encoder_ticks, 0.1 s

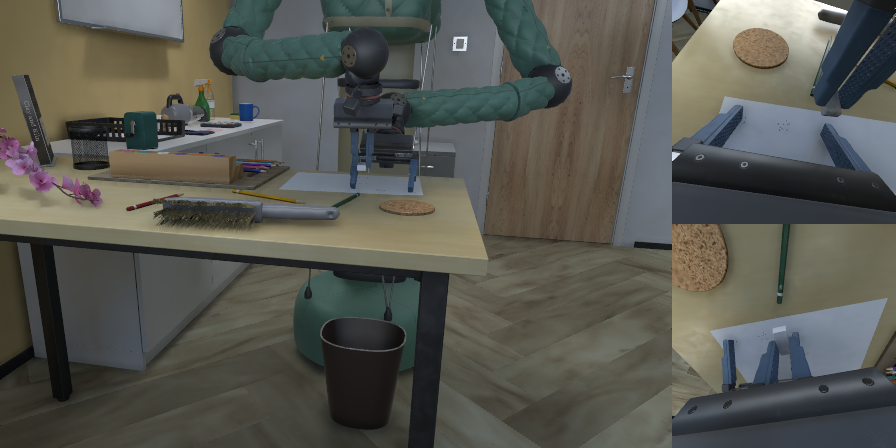R joints 43 11 -61 77 51 -100 47, 732 62 806, -23 -2 -97, 11 -99 -1, 16. L joints 19 31 -58 102 -12 -61 68, 705 102 756, 75 -1 -66, -1 -100 0, 109. Torso joints 858. Base. Camera 1739 191 958, -95 -17 -27, -18 98 2
2537,2177,1350,2920,2634,909,2584,16,2264,2406,1388,3213,1914,1350,2820,109,858,0,0,2048

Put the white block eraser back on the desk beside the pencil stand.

2548,2232,1344,2962,2648,900,2482,0,2267,2407,1389,3213,1936,1345,2810,110,857,0,0,2048
